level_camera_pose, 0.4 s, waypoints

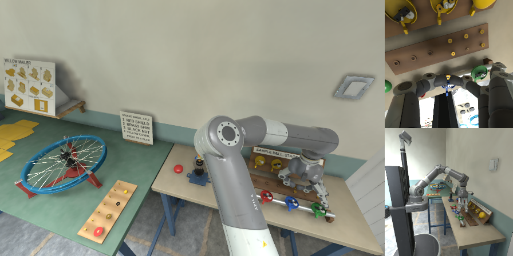R 464 637 375, 11 99 -6, 82 -12 -56, 4, tips 0 -16 158, 30 105 172, 0 11 160, -30 106 171. Base. Camera 734, 0 62 78, 100 0 0
R616659344511599494582488444004t500500500i500500500m500500500r500500500 B500500500

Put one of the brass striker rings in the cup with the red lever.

R598657341503600491530491405000t500504498i500505497m500494497r500494503 B500500501
